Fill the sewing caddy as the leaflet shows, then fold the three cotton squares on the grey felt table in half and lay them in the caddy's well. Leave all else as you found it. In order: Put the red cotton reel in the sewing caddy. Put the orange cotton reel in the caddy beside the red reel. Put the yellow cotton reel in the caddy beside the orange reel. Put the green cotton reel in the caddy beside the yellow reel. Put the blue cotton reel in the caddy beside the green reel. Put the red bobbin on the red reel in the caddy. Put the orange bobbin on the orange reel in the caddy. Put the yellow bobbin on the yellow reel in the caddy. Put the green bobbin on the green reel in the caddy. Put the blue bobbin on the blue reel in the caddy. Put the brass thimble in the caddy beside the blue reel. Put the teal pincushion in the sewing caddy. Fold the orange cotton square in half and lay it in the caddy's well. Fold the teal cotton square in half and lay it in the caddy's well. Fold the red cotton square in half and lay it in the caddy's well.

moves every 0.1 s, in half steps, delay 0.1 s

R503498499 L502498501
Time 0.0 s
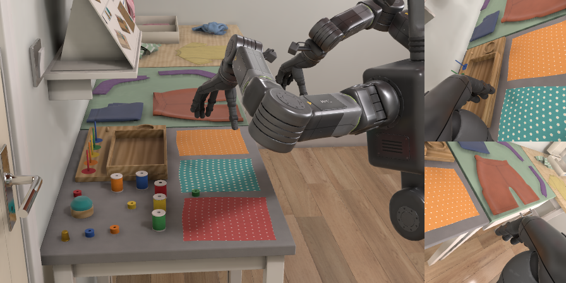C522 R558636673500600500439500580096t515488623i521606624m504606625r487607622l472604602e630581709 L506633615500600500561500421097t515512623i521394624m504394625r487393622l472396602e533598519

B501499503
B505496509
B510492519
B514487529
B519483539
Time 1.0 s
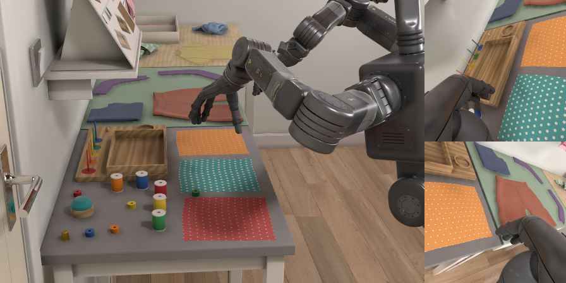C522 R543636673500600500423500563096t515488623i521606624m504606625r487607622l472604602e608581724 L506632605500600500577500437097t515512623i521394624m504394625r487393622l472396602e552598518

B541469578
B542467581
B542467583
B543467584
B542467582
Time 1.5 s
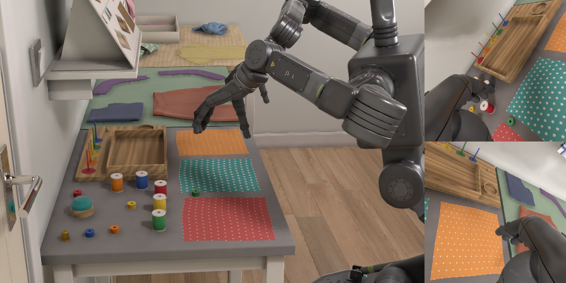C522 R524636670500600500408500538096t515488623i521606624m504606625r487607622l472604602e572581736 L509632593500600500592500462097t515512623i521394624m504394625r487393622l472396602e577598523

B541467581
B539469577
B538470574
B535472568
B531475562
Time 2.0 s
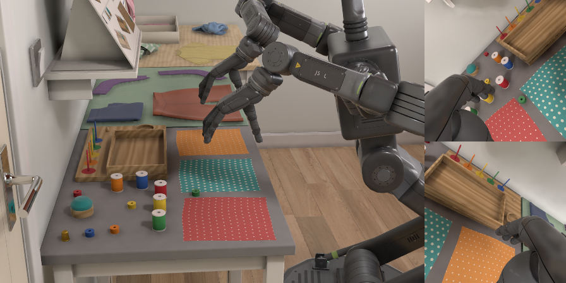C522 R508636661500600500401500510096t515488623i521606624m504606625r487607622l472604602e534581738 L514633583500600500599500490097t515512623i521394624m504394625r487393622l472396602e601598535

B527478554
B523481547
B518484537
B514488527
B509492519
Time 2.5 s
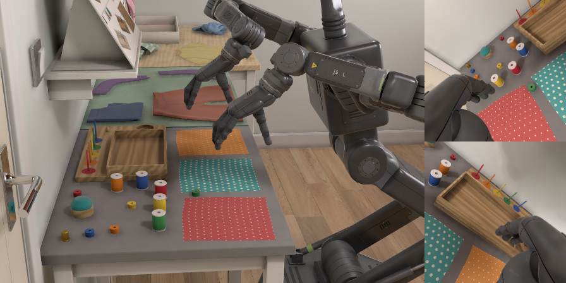C522 R499636653500600500400500493096t515488623i521606624m504606625r487607622l472604602e510581733 L519633578500600500600500507097t515512623i521394624m504394625r487393622l472396602e614598547

B504496509
hold
hold
hold
hold
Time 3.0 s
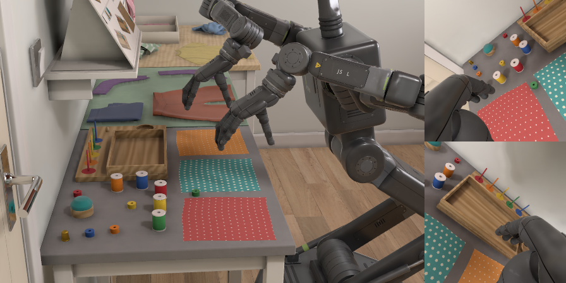C522 R499636652500600500400500490096t515488623i521606624m504606625r487607622l472604602e506581732 L520632577500600500600500510097t515512623i521394624m504394625r487393622l472396602e616598549

R494482510500496506500
R490464520499494513500
R484444530499490519500
R479436537499488523500
R476428540500486528500
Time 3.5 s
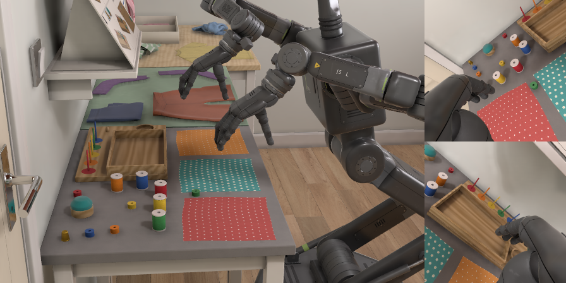C522 R495628656490600500402490485096t515488623i521606624m504606625r487607622l472604602e507578736 L520633577500600500600500510097t515512623i521394624m504394625r487393622l472396602e616598549

R476428540500486528500
R476428540501486526500
R474428539499486525500
R474428539498486527500
R475430542500486528500
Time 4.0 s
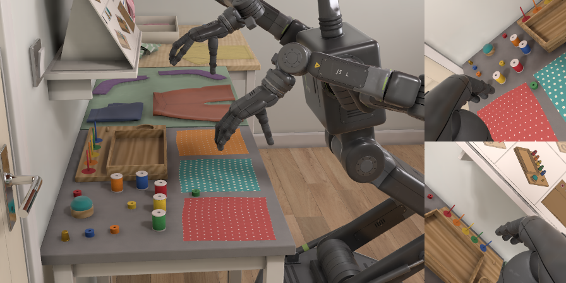C522 R488610666467594497409468473096t515488623i521606624m504606625r487607622l472604602e512571751 L520633577500600500600500510097t515512623i521394624m504394625r487393622l472396602e616598549

R475428542500486528500
R474430539499486525500
R474430539499486525500
R473430541500486528500
R476434538499486525500
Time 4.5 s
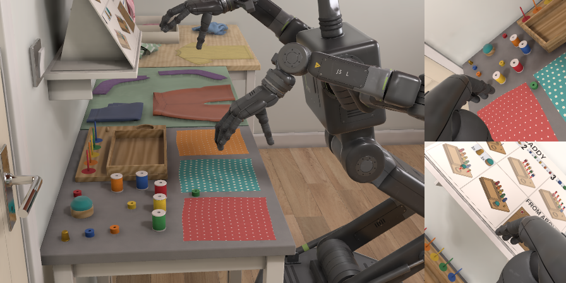C522 R480591675447584491424447462096t515488623i521606624m504606625r487607622l472604602e518570767 L520633577500600500600500510097t515512623i521394624m504394625r487393622l472396602e616598549

R480442535500488522500
R483456528500490517500
R488468519499494513500
R494482510
R500492504499498504500
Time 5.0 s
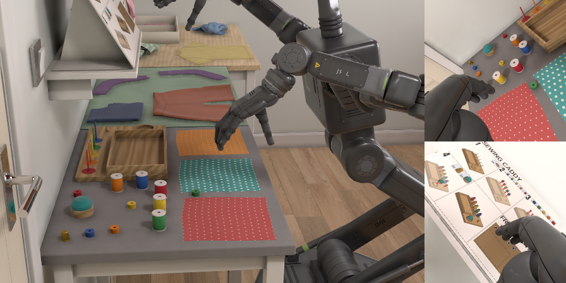C522 R475579682435575486436436456096t515488623i521606624m504606625r487607622l472604602e522573778 L520633577500600500600500510097t515512623i521394624m504394625r487393622l472396602e616598549

R501498503
hold
hold
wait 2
R502498505
hold
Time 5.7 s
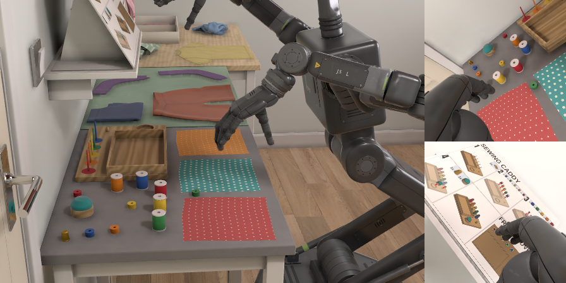C522 R475579682434574485437435456096t515488623i521606624m504606625r487607622l472604602e522574779 L520633577500600500600500510097t515512623i521394624m504394625r487393622l472396602e616598549

hold
hold
R503510519497500497500
R503522536495500496500e514520536
R503538557491500494500e524536559
R505548569490498494500
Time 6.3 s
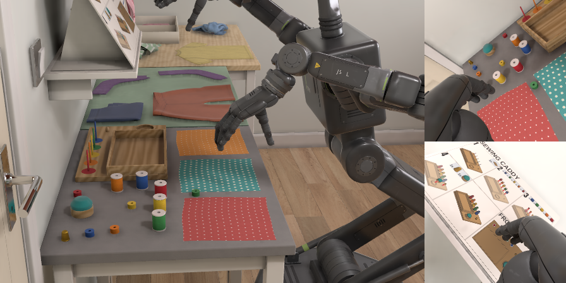C522 R475581685435575484436436457096t515488623i521606624m504606625r487607622l472604602e524576782 L520633577500600500600500510097t515512623i521394624m504394625r487393622l472396602e616598549

R507554576490498494500
R505554575490498494500
R505554575490498492500
R505554575490498492500
R505554575488498491500
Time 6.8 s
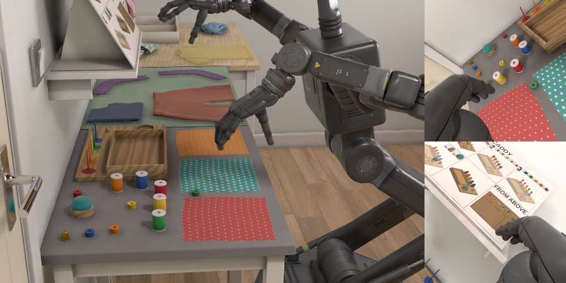C522 R476595703440576476434435462096t515488623i521606624m504606625r487607622l472604602e534591801 L520632577500600500600500510097t515512623i521394624m504394625r487393622l472396602e616598549

R505554575488498493500
R505554575490498494500
R506554573490498492500
R504552572490498492500
R504554572488498491500
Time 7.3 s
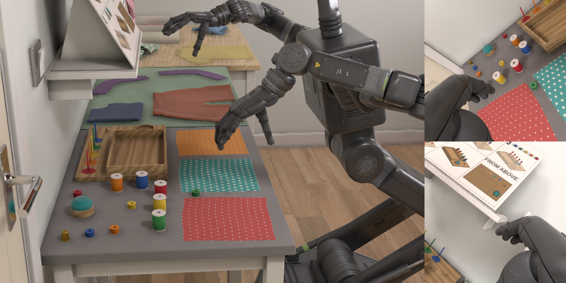C522 R478609722445577468430436467096t515488623i521606624m504606625r487607622l472604602e555607815 L520632577500600500600500510097t515512623i521394624m504394625r487393622l472396602e616598549

R505554575488498493500
R505554575490498494500
R503550568491498494500
R503544559491498494500
R501534546493498495500e540510501
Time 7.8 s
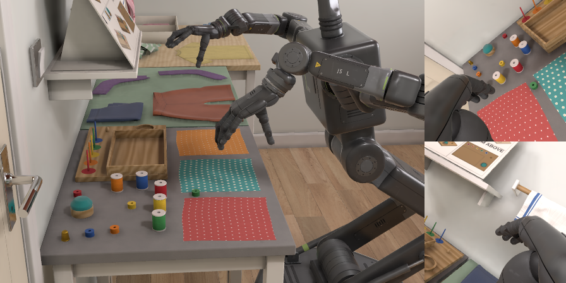C522 R480623740450576459427437472096t515488623i521606624m504606625r487607622l472604602e578615819 L520632577500600500600500510097t515512623i521394624m504394625r487393622l472396602e616598549

R499524534495500496500e528510500
R500512517
R500506506499500497500
hold
hold
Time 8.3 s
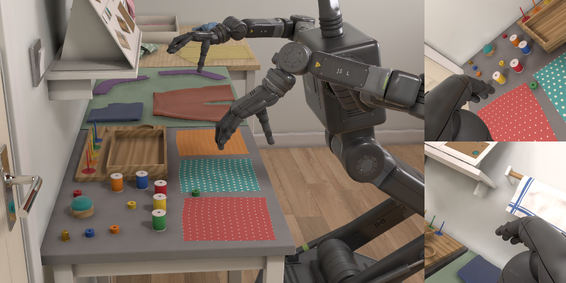C522 R480629748452576456426438474096t515488623i521606624m504606625r487607622l472604602e585617819 L520632577500600500600500510097t515512623i521394624m504394625r487393622l472396602e616598549

R500498500
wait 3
R499498497498500499500
R500494494493500497500
R501490492485500494500
R504486491478500491500
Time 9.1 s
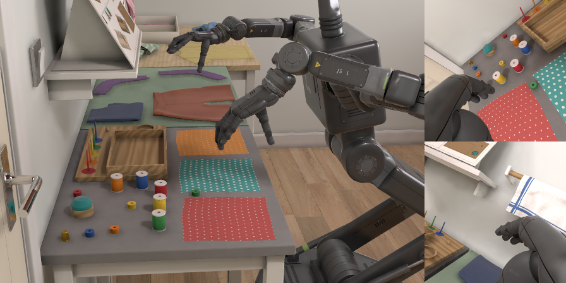C522 R480628747454576454425439475096t515488623i521606624m504606625r487607622l472604602e585617819 L520632577500600500600500510097t515512623i521394624m504394625r487393622l472396602e616598549

R503482486471500486500
R504478484465500484500
R502472484460500482500
R502466484455502478500
R502460484449502476500
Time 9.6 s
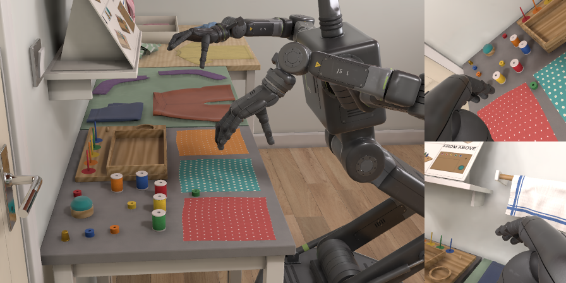C522 R482623743462565435418443491096t515488623i521606624m504606625r487607622l472604602e584617819 L520632577500600500600500510097t515512623i521394624m504394625r487393622l472396602e616598549

R501456487444502474500e496492499
R497450490437502469500e496490499
R494446493433502467500e494490500
R492444499428502463500e494494500
R486440508423504461500e494496500
